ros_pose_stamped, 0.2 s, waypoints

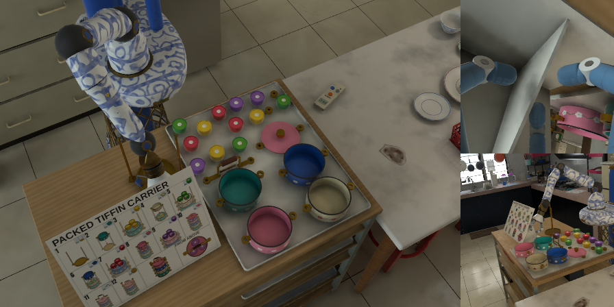R 632 -97 58, 58 3 -81, -8 100 -1, 44, tips 0 -30 133, 26 15 132, -26 15 133. Base. Camera 1308 -245 1419, -49 25 -84, 46 89 -1
pose: {position: {x: 0.6322, y: -0.0973, z: 0.0584}, orientation: {x: -0.038, y: 0.951, z: 0.005, w: 0.306}}
gripper: {position: 0.0436}
thumb: {thumb_x: 0.0000, thumb_y: -0.0302, thumb_z: 0.1330}
index: {index_x: 0.0255, index_y: 0.0146, index_z: 0.1323}
middle: {middle_x: -0.0257, middle_y: 0.0150, middle_z: 0.1327}
base: {forward: 0.0000, left: 0.0000, turn_left: 0.000}

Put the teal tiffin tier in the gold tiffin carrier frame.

pose: {position: {x: 0.6155, y: -0.0981, z: 0.0821}, orientation: {x: -0.033, y: 0.954, z: 0.005, w: 0.298}}
gripper: {position: 0.0438}
thumb: {thumb_x: 0.0000, thumb_y: -0.0307, thumb_z: 0.1331}
index: {index_x: 0.0262, index_y: 0.0152, index_z: 0.1322}
middle: {middle_x: -0.0256, middle_y: 0.0152, middle_z: 0.1325}
base: {forward: 0.0000, left: -0.0001, turn_left: -0.001}
